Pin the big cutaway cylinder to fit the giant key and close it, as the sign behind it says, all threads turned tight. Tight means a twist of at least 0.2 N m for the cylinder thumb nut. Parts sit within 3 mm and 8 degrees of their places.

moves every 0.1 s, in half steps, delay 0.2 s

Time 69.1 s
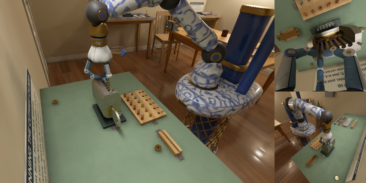C535 R468587394500600500467500406017t500483632i514508632m485508632e534512440

R563504531
R584518531e558452538
R592534510500504500500
R591546485500508498500
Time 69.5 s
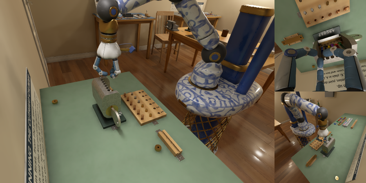C535 R478586398499600500467500406017t500483632i514508632m485508632e541505444

R586554468500508498500
R585558462498508498500
R581558459498508498500
R581558459500510498500
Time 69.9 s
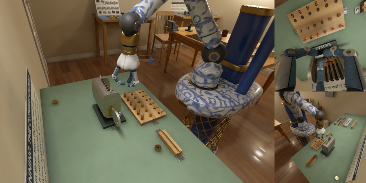C535 R497596395499600500462500407017t500483632i514508632m485508632e550497445

R581558459500510500500
R579558459498508500500e496502469
R566554466498506500500e487508471
R548554475500506498500
